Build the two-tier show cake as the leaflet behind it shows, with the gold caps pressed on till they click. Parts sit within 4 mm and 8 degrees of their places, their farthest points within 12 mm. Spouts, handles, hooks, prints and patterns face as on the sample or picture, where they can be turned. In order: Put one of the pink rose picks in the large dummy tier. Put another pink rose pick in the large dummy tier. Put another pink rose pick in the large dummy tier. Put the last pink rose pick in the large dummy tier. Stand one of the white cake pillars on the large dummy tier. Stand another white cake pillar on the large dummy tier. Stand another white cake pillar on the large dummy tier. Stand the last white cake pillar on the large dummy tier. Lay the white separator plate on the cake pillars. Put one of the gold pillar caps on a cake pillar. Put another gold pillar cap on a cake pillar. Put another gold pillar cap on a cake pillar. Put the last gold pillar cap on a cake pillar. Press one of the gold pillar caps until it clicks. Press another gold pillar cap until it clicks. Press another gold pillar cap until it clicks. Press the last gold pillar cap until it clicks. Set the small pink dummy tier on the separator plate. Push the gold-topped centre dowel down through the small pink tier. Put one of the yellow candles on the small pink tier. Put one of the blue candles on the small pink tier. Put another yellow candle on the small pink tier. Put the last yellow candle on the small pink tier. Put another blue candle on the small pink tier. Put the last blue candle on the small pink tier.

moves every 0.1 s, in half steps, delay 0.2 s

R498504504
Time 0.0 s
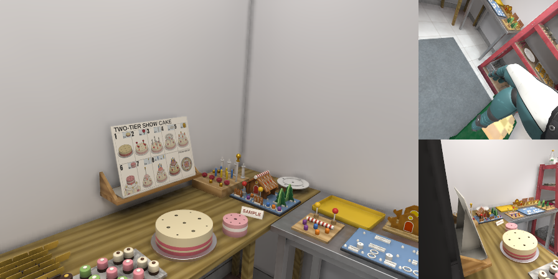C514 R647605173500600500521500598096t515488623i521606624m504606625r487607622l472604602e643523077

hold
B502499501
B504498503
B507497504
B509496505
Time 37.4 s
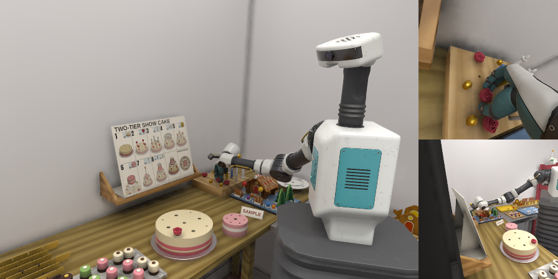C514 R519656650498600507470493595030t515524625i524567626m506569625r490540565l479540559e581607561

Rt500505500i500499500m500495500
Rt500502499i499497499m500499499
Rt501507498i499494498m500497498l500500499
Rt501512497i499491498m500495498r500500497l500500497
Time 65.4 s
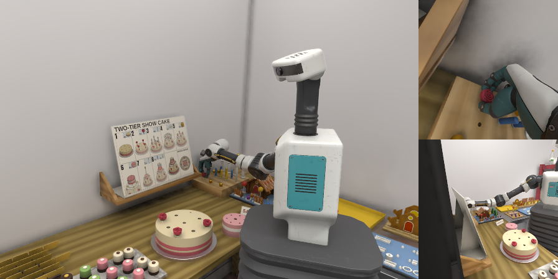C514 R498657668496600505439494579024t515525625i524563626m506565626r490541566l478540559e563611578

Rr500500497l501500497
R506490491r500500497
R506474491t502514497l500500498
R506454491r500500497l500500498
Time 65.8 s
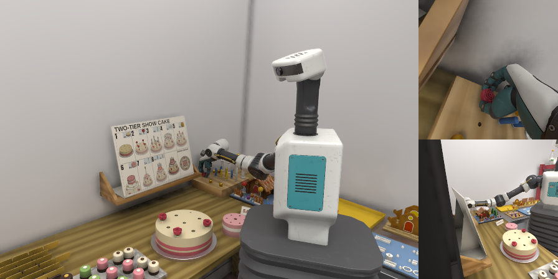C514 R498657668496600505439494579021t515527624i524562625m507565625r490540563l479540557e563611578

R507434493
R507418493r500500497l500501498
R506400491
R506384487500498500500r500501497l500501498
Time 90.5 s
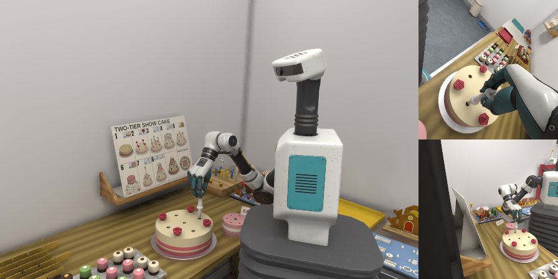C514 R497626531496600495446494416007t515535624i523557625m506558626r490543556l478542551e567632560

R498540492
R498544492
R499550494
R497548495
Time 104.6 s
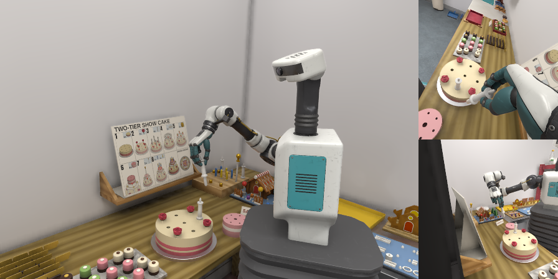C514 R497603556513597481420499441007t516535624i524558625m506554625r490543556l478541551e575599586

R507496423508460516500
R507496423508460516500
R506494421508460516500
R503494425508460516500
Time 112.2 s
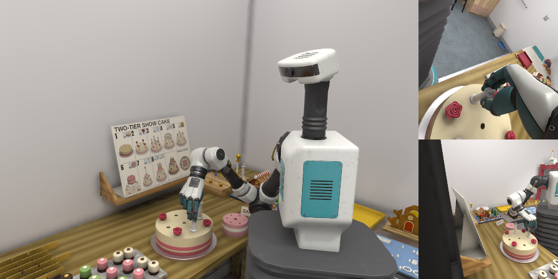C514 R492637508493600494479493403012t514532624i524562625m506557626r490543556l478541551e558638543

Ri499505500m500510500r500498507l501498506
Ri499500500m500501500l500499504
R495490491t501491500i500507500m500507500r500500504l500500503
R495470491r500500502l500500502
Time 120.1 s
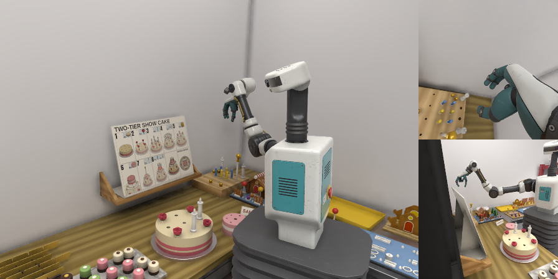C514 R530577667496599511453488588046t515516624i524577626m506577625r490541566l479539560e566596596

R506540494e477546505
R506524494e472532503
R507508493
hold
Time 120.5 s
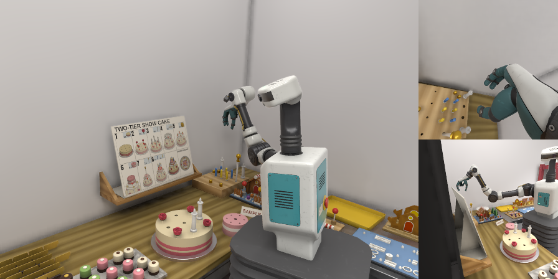C514 R530585667495599511453488588046t515516624i524577626m506577625r490541566l479539560e566605598

R505496492501500502500
hold
hold
R499492510t500503500i500497500m500498500
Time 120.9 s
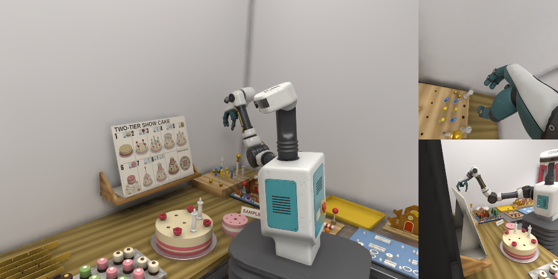C514 R530585666495599511453488588046t515516624i524577626m506577625r490541566l479539560e566605599

R494486525t500506500
R491510546t501518497i499491499m500492498r500500498l500501498
R488548561t500508499i500496499m500496499r500500499l500500499
R489582570500502500500t500497500i500501500m500500501r500499500l501500500
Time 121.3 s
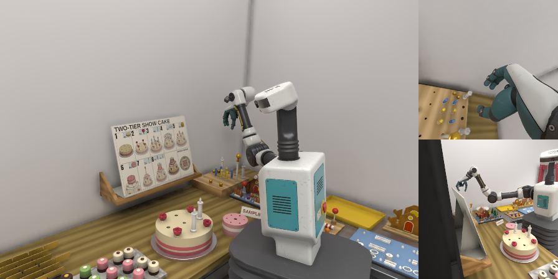C514 R530584669495599511453488588042t515518624i524575626m506576625r490541566l479539560e563603598

R489594570
R489600563r500500501l500500501
R491604555m500501500
R493606546
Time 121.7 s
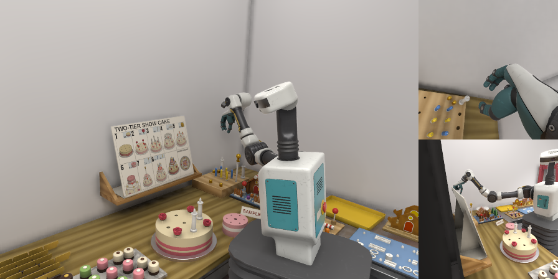C514 R526598683495599510454489588038t515521624i523574625m506574626r490540566l479539559e563603598

R497610537501502502500t500499500
R499612524
R500610512
R504592502
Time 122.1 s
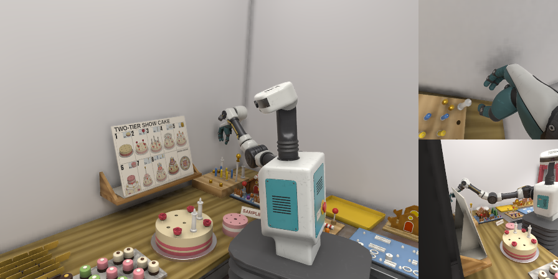C514 R524615693495599510454489588040t515520624i523574625m506575625r490540566l478539560e563606598

R507568496
R506534491
R505512490
hold
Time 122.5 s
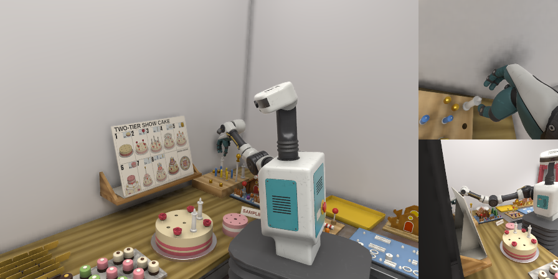C514 R524634696495599510454489588040t515519624i523574625m506575625r490540566l478539560e566615597

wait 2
R508500490
R508504490t500505500i500495500m500495500
R508530490497502499500
R506556491493502497500i500495500m500495500
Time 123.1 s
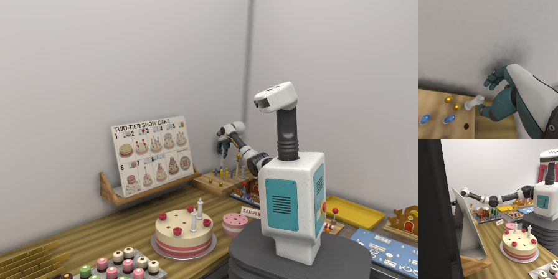C514 R523635696495599510454488588040t515519624i523574625m506575625r490540566l478539560e566615597

R505566490t500503500i500495500m500495500
R505548490497500499500t500503500i500495500m500495500
R507524489t500503500i500495500m500495500
Rt500503500i500495500m500495500
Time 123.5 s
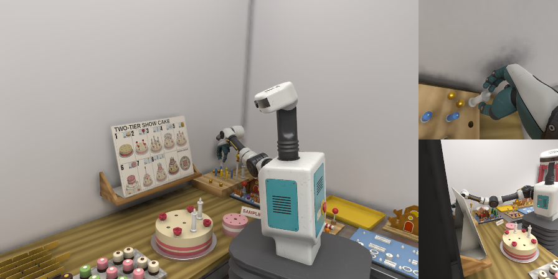C514 R523643696496600507454492588029t515524624i523568625m506569625r490540566l478539560e565616596

Rt500503500i500495500m500495500
Rt500504500i500495500m500495500
Rt500504500i500495500m500495500
Rt500504500i500495500m500495500
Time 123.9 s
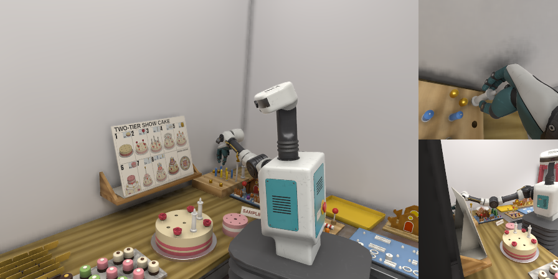C514 R523646696496600507454492588020t515527624i523562626m506562626r490540566l478539560e566617596

Rt500504500i500494500m500494500
R509498488t499499500i500494500m500499499
Ri500494500
Rt500509497i499497498m500495497r500500499l501500499
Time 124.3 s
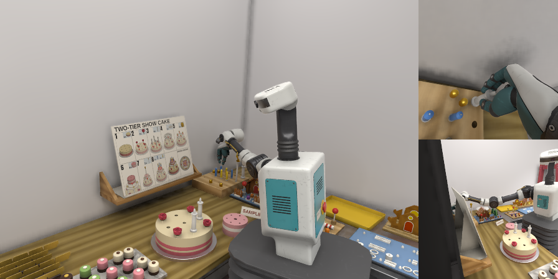C514 R523646696496600507454492588011t516531624i523556626m506558626r490540566l478539560e566617596

Rt502519495i498495497m500491497r500500497l501500497
Rt502519495
Rr500500497
R512496488t501515495i499494497m499490495r500500497l501501497
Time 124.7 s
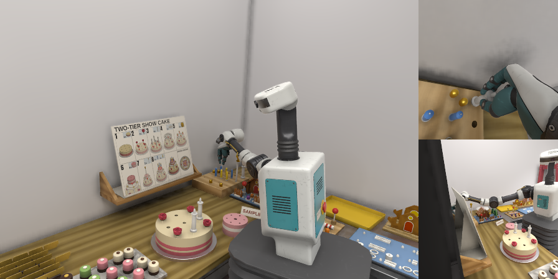C514 R524646696496600507454492588007t515533624i523553625m506557626r490540564l479539558e566617596

hold
Rr500500497
Rr500500497l500500498
hold
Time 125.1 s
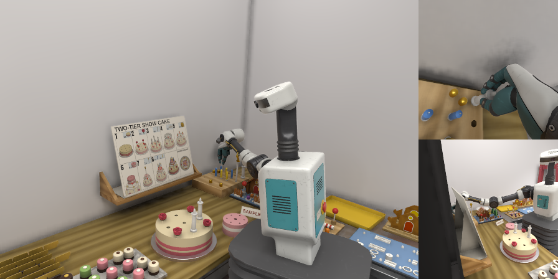C514 R524646696496600507454492588007t516533624i523553625m506557626r490540561l479540555e566617596

Rr500501497l500500498
R509494488
R509478488
R509460488i499495498r499501499l500501499
R507444489
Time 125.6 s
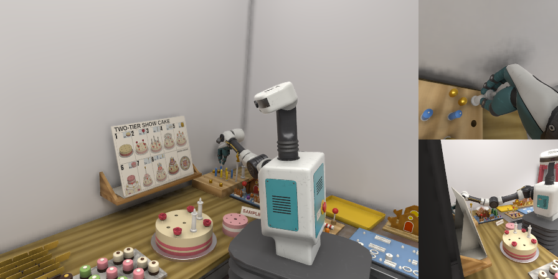C514 R524646696496600507454492588007t516533624i523553625m506557626r491541557l479540552e566617596

R510440487
R523438476r500501499l500501499
R538436463
R549442446r500501499
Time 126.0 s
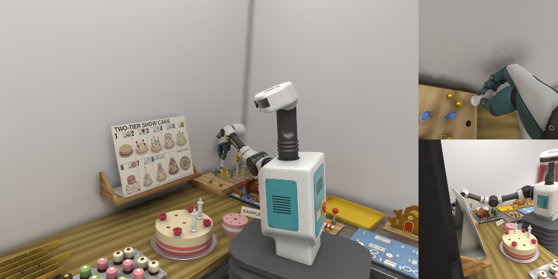C514 R524637696496600507454492588007t516533624i524553625m506557626r490542557l479541552e565613597

R552454435501502502500t501518494i498494498m500489495
R550466425t501520492i498493497m499487494
R532468410t501521492i498492497
R514468397
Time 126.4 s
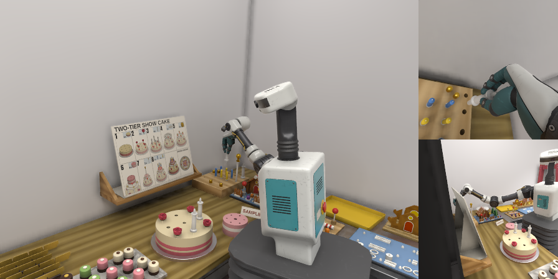C514 R531627688496600508454491588007t516533624i524553625m506557626r490543556l478542551e577619598

R493472405498500501500
R485480427
R487488459
Rt500517494i498494498r500501500
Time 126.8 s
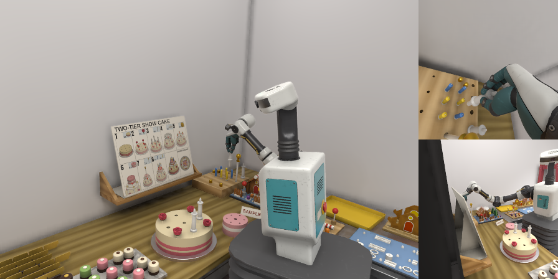C514 R533620670497600508454491588005t516535624i523552625m504557626r490543556l478542551e594623597

Rt499513496i499496499m501489495
hold
R509500495i499496498
R509498495t499514495
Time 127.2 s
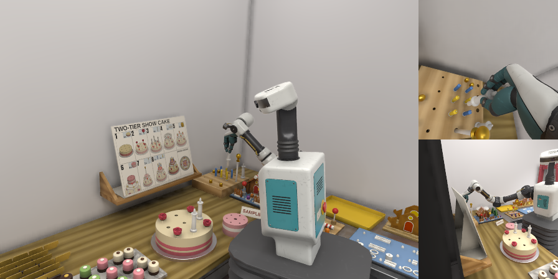C514 R531620667496600507454492588006t516534624i523553625m505557626r490543556l478542551e593623597

R509490495e462502495
R509476495501500502500e458490493
R507460496e456476490
R506452494e452466487
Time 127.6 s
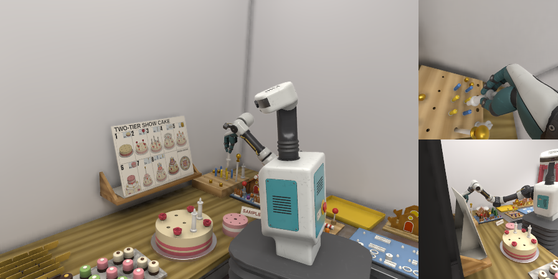C514 R531619667496600507454492588006t516534624i523552625m506557626r490543556l478542551e592622597

R506442494e448458488
R506436494e443454488
R505442497e446454489
R505444497e450452488
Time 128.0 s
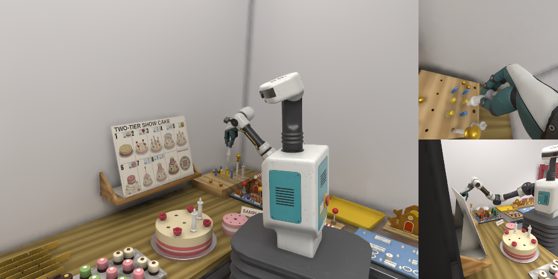C514 R531609666496600508454491588006t516534624i523552625m506557626r490543556l478542551e590613595

R505452497e458454488
R507450496e459454487
R506456494e460456489
R506458494e462456488
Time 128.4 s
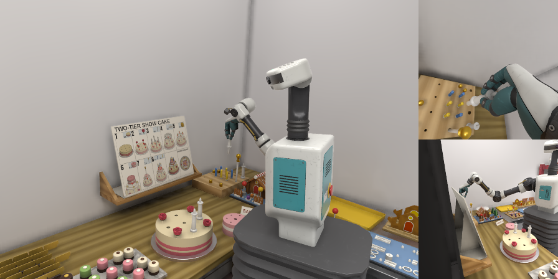C514 R531598667496600508454491588006t516534624i523552625m506557626r490543556l478542551e587603594

R505456497e462454488
R505452497e460450489
R504452495t498514495i500497499e460450489
R504454495e461450491
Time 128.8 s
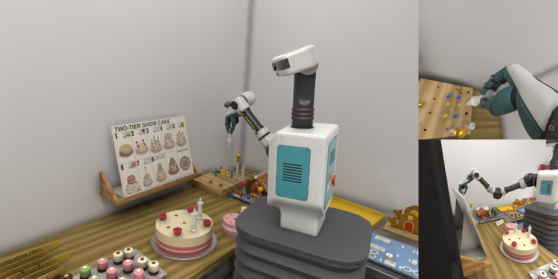C514 R531590667496600508454491588006t516534624i523552625m506557626r490543556l478542551e586594593

R505452497e461448491
R505450497e461448491
R506454494e464450491
R506456494e464452491
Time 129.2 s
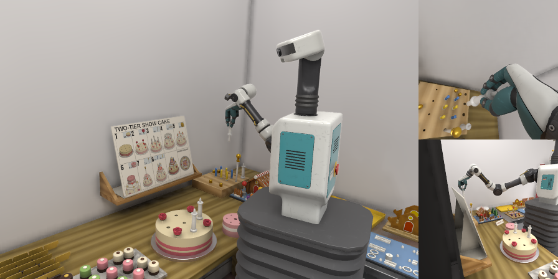C514 R531581667496600507454492588006t515534624i524552625m506558626r490543556l478542551e586585592

R506458494e464454491
R505456497e463452493
R504462495e467454492
R505472497i499498499m500488493e471462492
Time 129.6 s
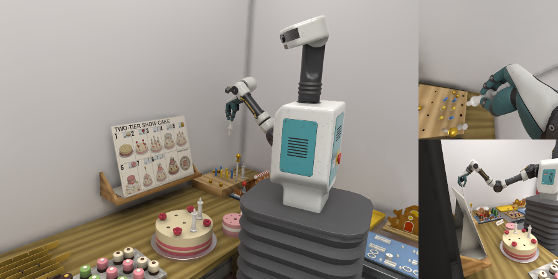C514 R531572667496600508454491588006t515534624i524552625m506558626r490543556l478542551e585576592

R506486494e470476493
hold
hold
hold
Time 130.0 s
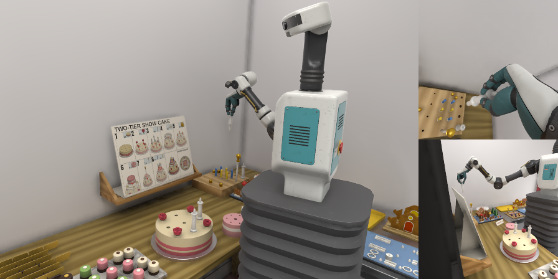C514 R531568667496600508454491588006t515534624i524552624m507558626r490543556l478542551e587572591

hold
hold
B499501502
B496505512
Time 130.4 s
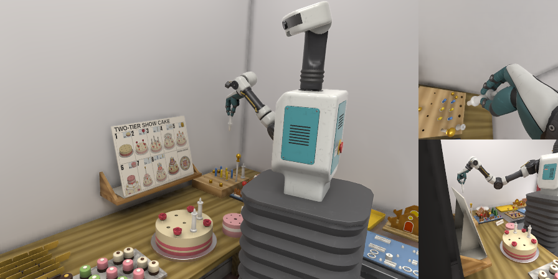C514 R531568667496600507454492588006t515534624i524552624m507558626r490543556l478542551e586572591

B491512529
B485520547
B480525559
B478527563
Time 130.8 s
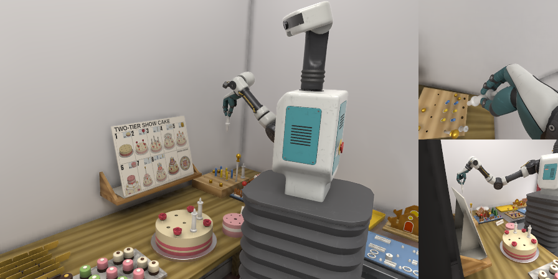C514 R522569661496600507449492586006t515534624i524552624m507558626r490543556l478542551e579572586

Rt500514495 B477525562
R490498487 B481521550
R485498488 B490514531
R489502497 B498507512
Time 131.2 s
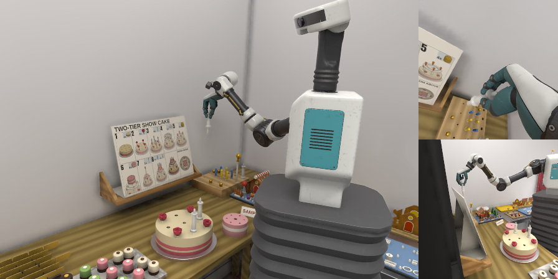C514 R496567635494600506436491576006t515534624i524552624m507558626r490543556l478542551e560573570

hold
R501506509
hold
hold
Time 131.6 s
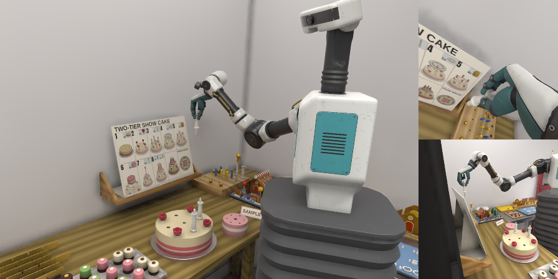C514 R487568629494600506433491573006t515534624i524552624m507558625r490543556l478542551e556572567

hold
R500496488
hold
hold
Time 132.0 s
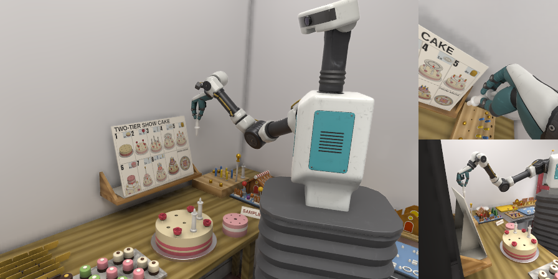C514 R488567629494600506433491574006t515534624i524552624m507558625r490543556l478542551e556573567

hold
hold
R502484480500492500500
R498470462500484500500t501515496i499499500m499487494
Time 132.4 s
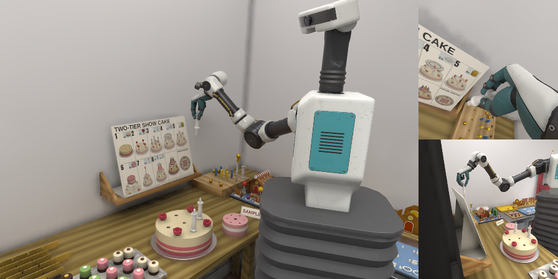C514 R488568629494600506433491574006t515534624i524552624m507558625r490543556l478542551e556573567

R490470431500474500500
R485486403500466500500
R482506387500462500500
R482518382500460500500t499517494i499496498m498486493
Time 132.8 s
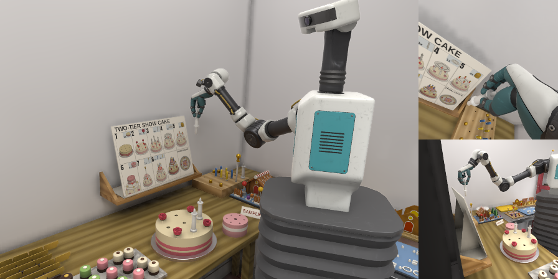C514 R487563621493600505425491565007t516534624i524554625m507558626r490543556l478542551e556573567

R481526380500460500500t500519493i499494498m498485493
R481530380499458498500t500521492m498484492
R478532380499458498500
R478534380499458498500
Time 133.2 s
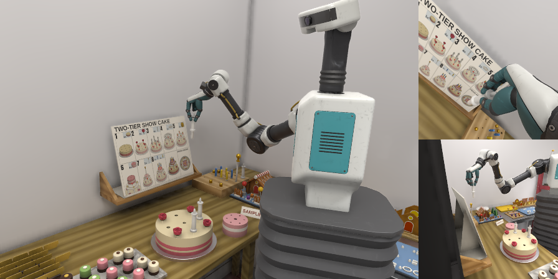C514 R483567600492600504411490544006t517534624i524553625m506557626r490543556l478542551e559580564

R476538381499460498500t499520492
R479540382499460498500t498517493i499496498m501487493
R478540384500460500500t498519492i498495498m501486492
R478542384500458500500t497513495i499498499m501488494
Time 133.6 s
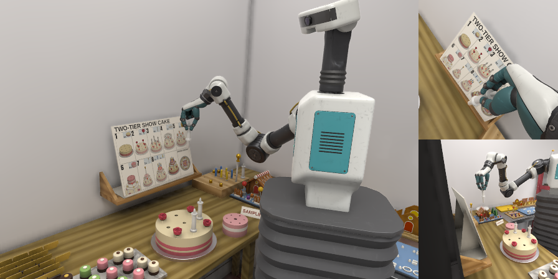C514 R480573578492600502402491520005t517535624i524553625m504557625r490543556l478542551e555589556

R478544384500458500500
R479546386499460498500
R479548386500460500500
R479552389500460500500
